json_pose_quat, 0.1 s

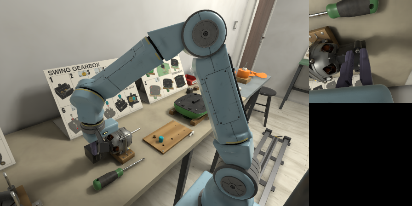R 425 251 94, 0 0 -100, 3 100 0, 13. Base. Camera 16 458 509, 57 -67 -47, -73 -68 7
{"arm": {"position": [0.425, 0.251, 0.094], "rotation": [0.001, -0.014, -1.000, -0.001], "gripper": 0.013}, "base": [0.000, 0.000, 0.000]}

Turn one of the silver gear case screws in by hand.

{"arm": {"position": [0.422, 0.250, 0.094], "rotation": [0.001, 0.213, -0.977, -0.001]}}
